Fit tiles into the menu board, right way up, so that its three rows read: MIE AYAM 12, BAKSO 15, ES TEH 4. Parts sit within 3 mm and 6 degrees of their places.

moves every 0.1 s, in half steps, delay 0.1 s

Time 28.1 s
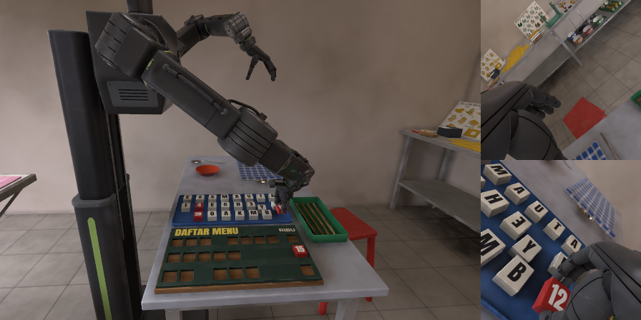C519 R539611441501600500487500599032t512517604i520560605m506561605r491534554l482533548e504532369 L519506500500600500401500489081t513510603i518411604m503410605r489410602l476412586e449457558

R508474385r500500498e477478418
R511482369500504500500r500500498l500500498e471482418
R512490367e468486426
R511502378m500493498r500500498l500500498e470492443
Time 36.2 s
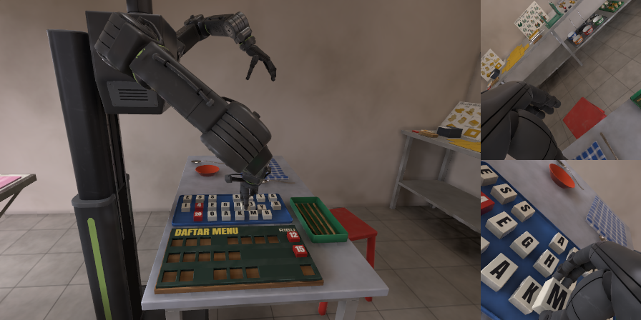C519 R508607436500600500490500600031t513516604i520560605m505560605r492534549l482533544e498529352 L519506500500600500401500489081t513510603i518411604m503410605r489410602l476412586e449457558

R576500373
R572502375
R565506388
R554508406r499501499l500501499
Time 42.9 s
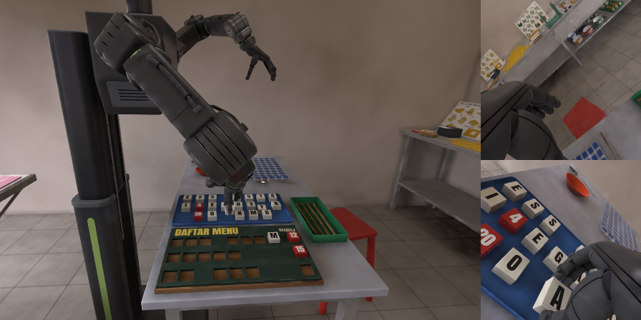C519 R495609433500600500489500599031t513517604i520560605m506561605r492534553l482533548e492531345 L519506500500600500401500489081t513510603i518411604m503410605r489410602l476412586e449457558

R573488404m500493498r500500498l500500498
R575494403
R573498404500502500500r500500498l500501498
R567502414
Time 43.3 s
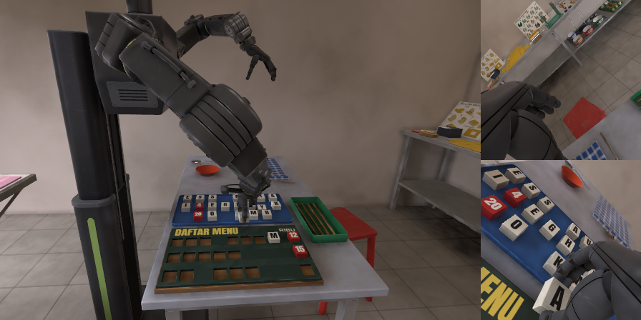C519 R507607418500600500489500599031t512517604i520560605m506561605r492533551l482534545e492521338 L519506500500600500401500489081t513510603i518411604m503410605r489410602l476412586e449457558

R554506429
R534506452r500501499l500501499
hold
R505502491
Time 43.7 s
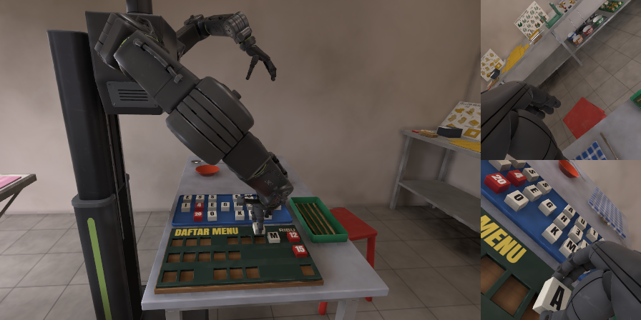C519 R517608405500600500490500600031t512516604i520560605m506561605r492534549l482535544e489519334 L519506500500600500401500489081t513510603i518411604m503410605r489410602l476412586e449457558

hold
Rr500501499l500500499
hold
R496506502500502500500
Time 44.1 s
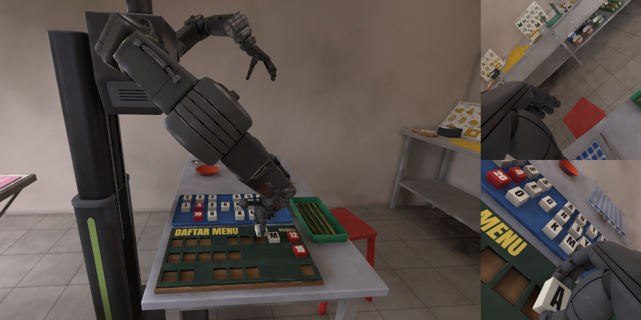C519 R518608404500600500490500600031t512516604i520560605m506561605r492535548l482535543e489519334 L519506500500600500401500489081t513510603i518411604m503410605r489410602l476412586e449457558

R497518504500508500500
R496526504500510500500t502516496r499501499
R496528502
R496526502
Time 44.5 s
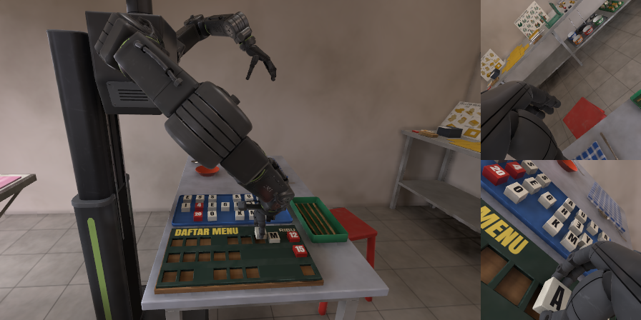C519 R517611405500600500494500600031t512517604i520560605m506561605r491536547l482535542e489521334 L519506500500600500401500489081t513510603i518411604m503410605r489410602l476412586e449457558

R498520501
R500512500
R499506498
R497502499
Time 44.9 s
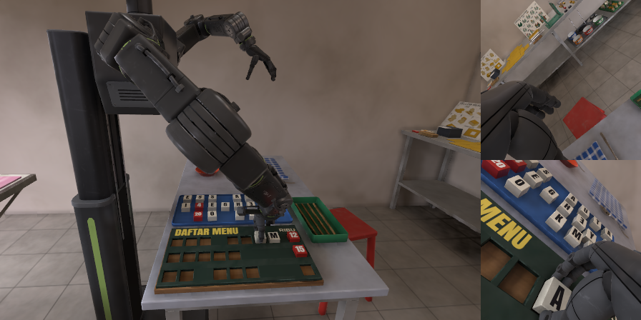C519 R518615405500600500495500600031t513517604i520560605m506561605r491536547l481535542e489523336 L519506500500600500401500489081t513510603i518411604m503410605r489410602l476412586e449457558

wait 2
Rt501512498i499493499m499495499
R498498501500498500500t500504500i500498500m500498500
Rt500499500i500501500m500501500
R498494501t500499500i500501500
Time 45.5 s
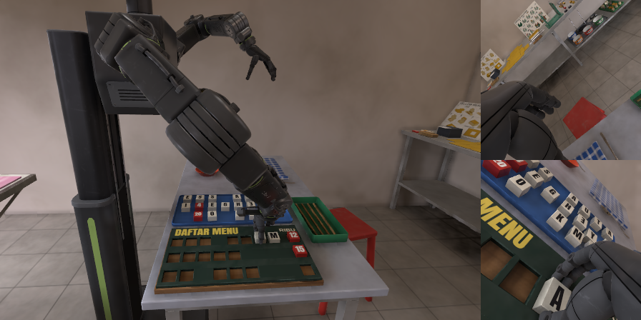C519 R517615405500600500494500600033t512515605i520560606m506561605r491536547l481535542e489523336 L519506500500600500401500489081t513510603i518411604m503410605r489410602l476412586e449457558

R497480499t500499500i500502500m500502500e504484496
R495466503500502500500t500498500i500502500m500502500
R479464517t500495500i500506500m500506500r500499501l500500501
R460472537t500493500i500508500m500508500
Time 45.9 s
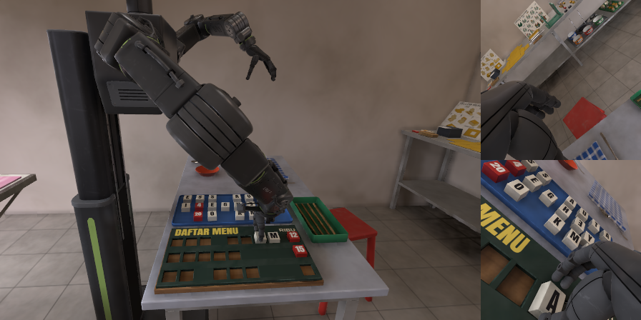C519 R517612405500600500494500600038t512513605i520563606m506564605r491536547l481535542e489521335 L519506500500600500401500489081t513510603i518411604m503410605r489410602l476412586e449457558

R438482560t500495500r500500504l501498504
R418488578500498500500r500499503l501498505
R407490588r500499506l500499503
R403492592l500500503
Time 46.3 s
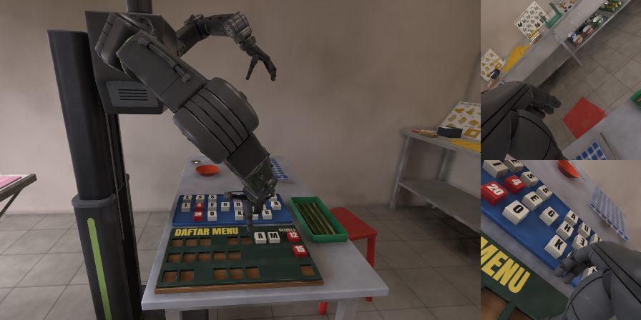C519 R507609415500600499494501600050t512508605i521570606m506571605r491534551l482533547e491519336 L519506500500600500401500489081t513510603i518411604m503410605r489410602l476412586e449457558

R403494592i499501500r500500504
R403496592502500499500
R403498592
R402500591l501500501
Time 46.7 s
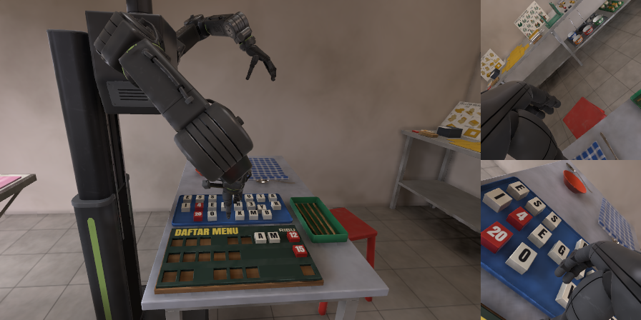C519 R491608430500600499493501600051t512507605i520571606m506571605r491534555l482533549e490528341 L519506500500600500401500489081t513510603i518411604m503410605r489410602l476412586e449457558

R403500592502498499500
R405502592
R405504592l500499500
R402506591
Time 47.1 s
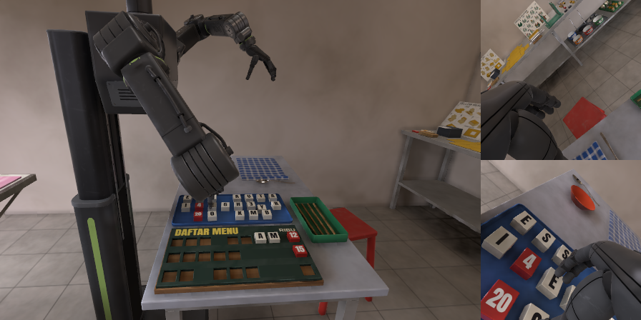C519 R475609445500600500493500600051t512507605i520571606m506571605r491534556l482533550e485542350 L519506500500600500401500489081t513510603i518411604m503410605r489410602l476412586e450457558

R402508591
R404510590
R415512580
R428512567
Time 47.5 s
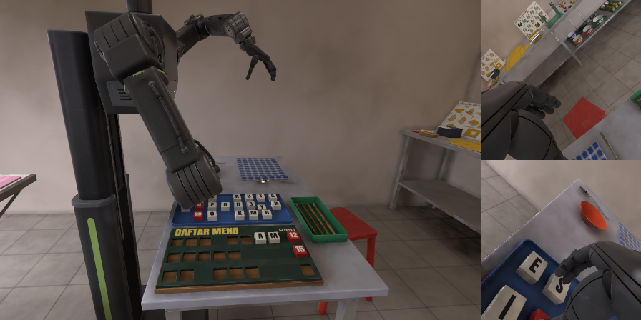C519 R459610460500600500493500600051t512507605i520571606m506571605r491534556l482533550e478554363 L519506500500600500401500489081t513510603i518411604m503410605r489410602l476412586e450457558

R452508544
R475504521
hold
hold
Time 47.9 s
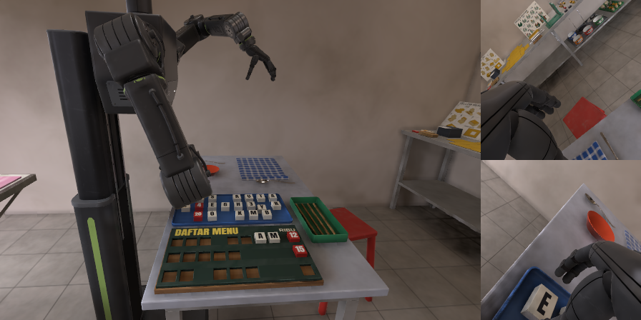C519 R452612467500600500493500600051t512507605i520571606m506571605r491534556l482532550e472560372 L519506500500600500401500489081t513510603i518411604m503410605r489410602l476412586e450457558

hold
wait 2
R497500499500498500500
R498500496
hold
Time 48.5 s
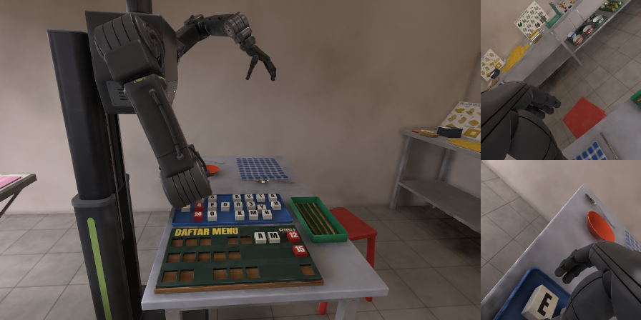C519 R451612467500600500492500600051t512507605i520571606m506571605r491534556l482532550e472560372 L519506500500600500401500489081t513510603i518411604m503410605r489410602l476412586e450457558

hold
hold
hold
R499514498t500505500i500496500m500495500
R499528498
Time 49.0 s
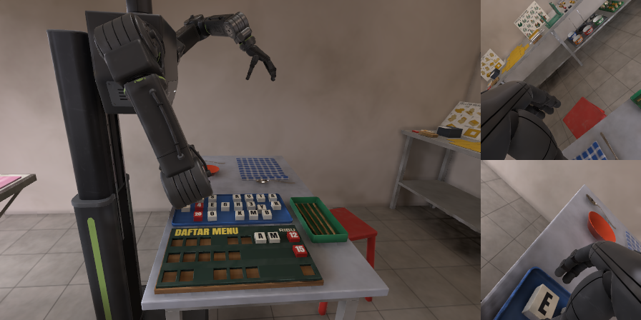C519 R451612467500600500492500600051t512507605i520571606m506571605r491534556l482532550e472560372 L519506500500600500401500489081t513510603i518411604m503410605r489410602l476412586e450457558

R498534496t500505500i500496500m500495500e498502501
R498530496t500504500i500495500m500495500e499500503
R498520496t500504500i500495500m500495500e501500502
Rt500504500i500495500m500495500
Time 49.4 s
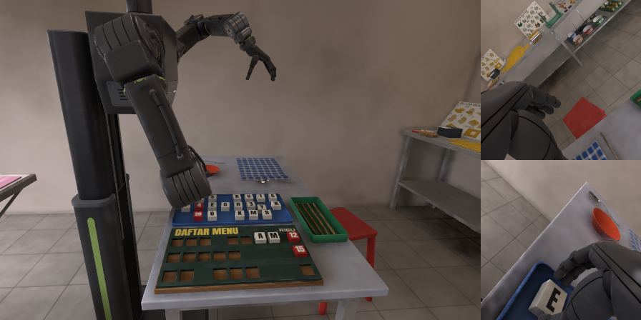C519 R451617467500600500492500600040t512513605i520566606m506565605r491534556l482532550e472560372 L519506500500600500401500489081t513510603i518411604m503410605r489410602l476412586e450457558

Rt500504500i500494500m500495500
R499496498t500499500i500494500m500499500
R499474498t500502499i500499499m500499499
R502452495t501510499i500498499m500496499r500500499
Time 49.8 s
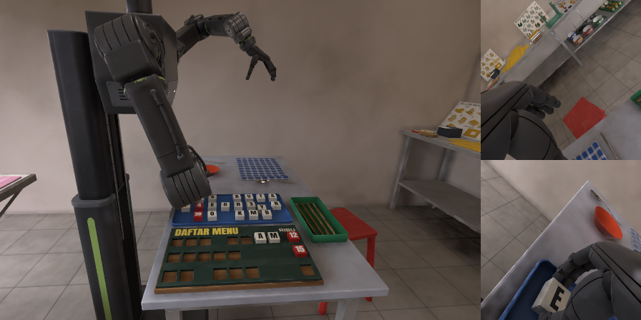C519 R451618467500600500492500600034t512514605i520560606m506561606r491534556l482532550e472560373 L519506500500600500401500489081t513510603i518411604m503410605r489410602l476412586e450457558

R510450475t501516497i500495499m499494498r500500497l501500498
R524462448t501516497i499493499m499493498
R539478416i499491498m499491497l501501498
R552484392503500501500t501515497r500500498l501500498
